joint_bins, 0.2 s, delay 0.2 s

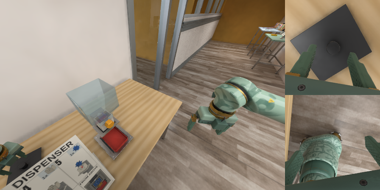R joints 86 53 -76 122 -136 119 -153, 420 -221 224, 0 0 -100, 0 -100 0, 110. L joints 97 115 -122 110 80 -69 118, 205 620 72, -1 25 -97, 100 2 0, 56. Torso joints 286. Base. Camera 170 12 610, 75 11 -66, 15 -99 0

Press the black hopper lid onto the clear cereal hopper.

127 128 128 128 128 127 128 255 125 118 118 119 122 144 129 130 129 128 128 128
